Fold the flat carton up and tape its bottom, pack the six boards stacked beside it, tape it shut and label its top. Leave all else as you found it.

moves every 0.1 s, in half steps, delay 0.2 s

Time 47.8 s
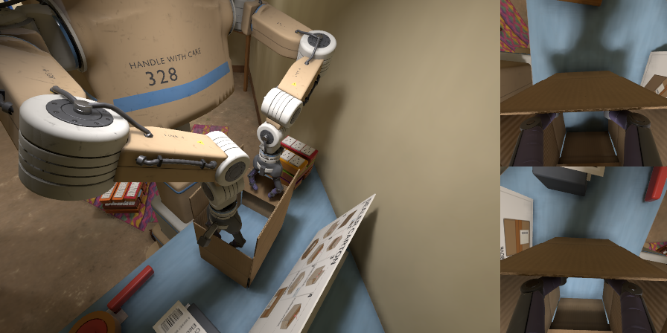C544 R490637327503600503414501552027t500478646i500521646e450538301 L517637370498600497585500448038t500527646i500473646e543544413

R520398529520500490500i500501500 L478400476481500513500i500499500
R525400521516500490500t500498500i500502500 L474400483484500512500
R534404511516500490500e490452499 L468406490484500510500
R546416502515500492500 L460416494487500508500i500499500e509460511
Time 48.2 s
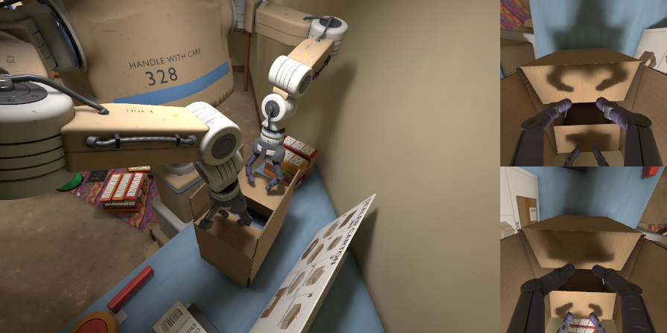C544 R495618333512598519415500552027t500478646i500521646e443529296 L512618363489598481585500448037t500528645i500474647e549536419

R561434492513500492500 L452434499489500509500e503470505
R574456484511500493500 L447456502489500507500e497486497
R589478478511500493500 L442478505489500507500e494500492
R594496475510500495500 L441494506491500508500
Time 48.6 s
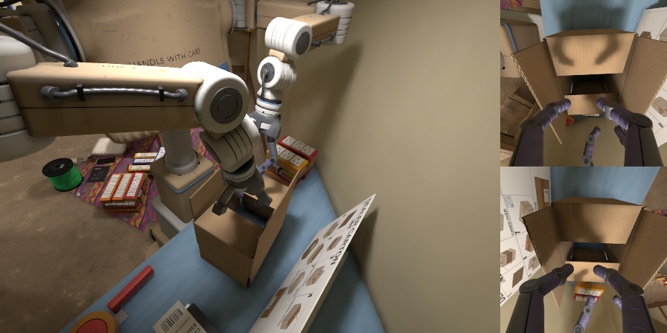C544 R505601334518594529415501552030t500476646i500523646e442520296 L504601361482594471585500448039t500528646i500472647e550527421

R589508478508502494500 L445502508494500506500
R577512483504502495500 L453506508494500504500
R555510486501500496500 L462506507495502503500
R534506492499500496500 L475504505
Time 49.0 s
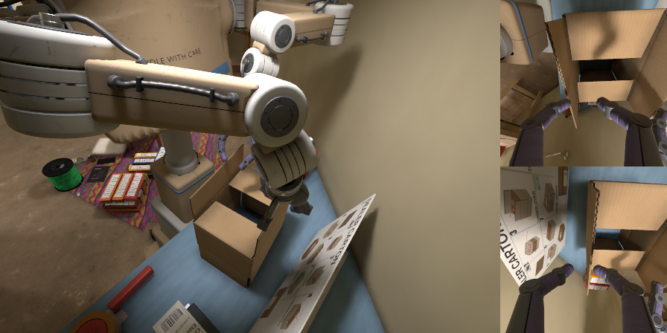C544 R525599328521591537415499552030t500476646i500523646e455522308 L492598361478591465586500448039t500528646i500472647e548528418

R516504497 L486500504
hold
hold
hold
